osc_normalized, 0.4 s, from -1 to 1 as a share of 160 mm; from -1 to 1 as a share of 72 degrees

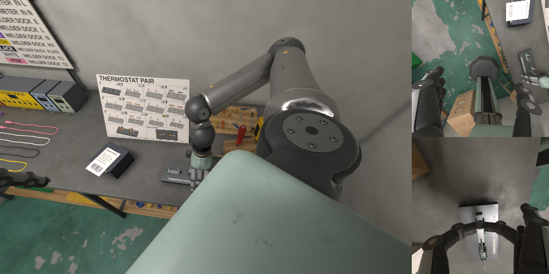R 296 -288 59, -1 4 -100, -50 87 4, 8, tips 0 -14 128, 23 80 145, 0 11 130, -23 78 145. L 398 102 403, 0 0 -100, 0 -100 0, 126, tips 0 76 145, 23 -74 147, 0 -74 147, -23 -74 147. Base. Head -52 52. Camera 100 -60 675, 38 -48 -79, -79 -62 0

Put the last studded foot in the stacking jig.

[-0.004, 0.000, -0.065, 0.000, 0.000, 0.000, 1.00, 0.000, 0.000, 0.000, 0.000, 0.000, 0.000, 0.000, 0.000, 0.000, 0.000, 0.000, 0.000, 0.000, 0.000, 0.000, 0.000, 0.000, 0.000, -1.00, 0.000, 0.000, 0.000, 0.000, 0.000, 0.000, 0.000, 0.000, 0.000, 0.000, 0.000, 0.000, 0.000, 0.000, 0.000, 0.000, 0.000]
